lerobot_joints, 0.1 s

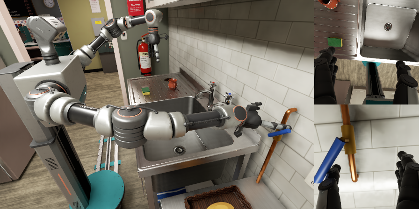R joints 89 42 -96 45 -130 6 134, 921 -455 494, 99 -2 -17, 2 100 -1, 125, tips 0 -69 148, 23 74 147, 0 74 147, -23 74 147. L joints 126 25 -113 68 -58 97 -52, 593 161 636, 0 0 -100, 0 -100 0, 126, tips 0 76 145, 23 -74 147, 0 -74 147, -23 -74 147. Torso joints 716. Base. Camera 373 -857 886, 18 85 -51, 97 -24 -6
{"right_j1.pos": 88.9, "right_j2.pos": 41.8, "right_j3.pos": -96.2, "right_j4.pos": 45.3, "right_j5.pos": -129.9, "right_j6.pos": 6.2, "right_j7.pos": 134.4, "right_grip.pos": 99, "right_thumb_x.pos": 0.0, "right_thumb_y.pos": -69.3, "right_thumb_z.pos": 147.8, "right_index_x.pos": 23.0, "right_index_y.pos": 73.7, "right_index_z.pos": 146.7, "right_middle_x.pos": 0.0, "right_middle_y.pos": 73.7, "right_middle_z.pos": 146.7, "right_ring_x.pos": -23.0, "right_ring_y.pos": 73.7, "right_ring_z.pos": 146.7, "left_j1.pos": 126.2, "left_j2.pos": 24.7, "left_j3.pos": -113.3, "left_j4.pos": 67.7, "left_j5.pos": -57.6, "left_j6.pos": 96.8, "left_j7.pos": -51.8, "left_grip.pos": 100, "left_thumb_x.pos": 0.0, "left_thumb_y.pos": 75.7, "left_thumb_z.pos": 144.9, "left_index_x.pos": 23.0, "left_index_y.pos": -74.0, "left_index_z.pos": 146.6, "left_middle_x.pos": 0.0, "left_middle_y.pos": -74.0, "left_middle_z.pos": 146.6, "left_ring_x.pos": -23.0, "left_ring_y.pos": -74.0, "left_ring_z.pos": 146.6, "t1.pos": 715.5, "forward.pos": 0.0, "left.pos": 0.0, "turn_left.pos": 0.0}

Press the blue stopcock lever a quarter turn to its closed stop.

{"right_j1.pos": 93.3, "right_j2.pos": 40.7, "right_j3.pos": -111.2, "right_j4.pos": 40.9, "right_j5.pos": -118.1, "right_j6.pos": -0.4, "right_j7.pos": 134.4, "right_grip.pos": 100, "right_thumb_x.pos": 0.0, "right_thumb_y.pos": -81.4, "right_thumb_z.pos": 141.8, "right_index_x.pos": 23.0, "right_index_y.pos": 73.6, "right_index_z.pos": 146.8, "right_middle_x.pos": 0.0, "right_middle_y.pos": 73.6, "right_middle_z.pos": 146.8, "right_ring_x.pos": -23.0, "right_ring_y.pos": 73.6, "right_ring_z.pos": 146.8, "left_j1.pos": 127.0, "left_j2.pos": 23.7, "left_j3.pos": -113.1, "left_j4.pos": 65.7, "left_j5.pos": -57.0, "left_j6.pos": 98.4, "left_j7.pos": -52.5, "left_grip.pos": 100, "left_thumb_x.pos": 0.0, "left_thumb_y.pos": 75.7, "left_thumb_z.pos": 144.9, "left_index_x.pos": 23.0, "left_index_y.pos": -74.0, "left_index_z.pos": 146.6, "left_middle_x.pos": 0.0, "left_middle_y.pos": -74.0, "left_middle_z.pos": 146.6, "left_ring_x.pos": -23.0, "left_ring_y.pos": -74.0, "left_ring_z.pos": 146.6, "t1.pos": 701.8, "forward.pos": 0.0, "left.pos": 0.1, "turn_left.pos": 0.0}
